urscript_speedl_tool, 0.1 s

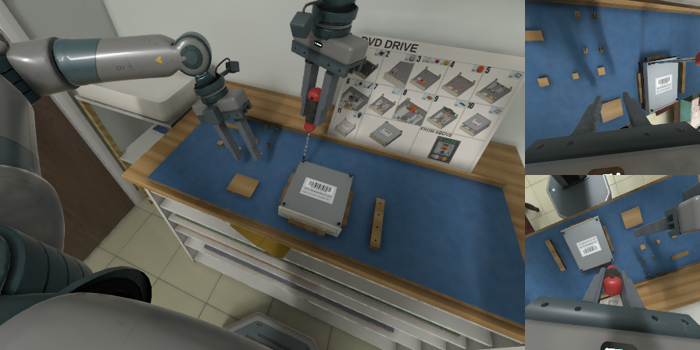R 112 307 432, 0 100 2, -61 -2 79, 33. L -42 432 430, 37 92 -16, 84 -40 -38, 50. Camera 511, 0 77 64, 100 0 0

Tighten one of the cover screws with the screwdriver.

speedl(in_tool([0.003, 0.005, -0.003, 0.00, 0.06, -2.06]), a=5) # right
rq_move(210) # right
speedl(in_tool([0.000, 0.000, 0.000, 0.00, 0.00, 0.00]), a=5) # left
rq_move(155) # left
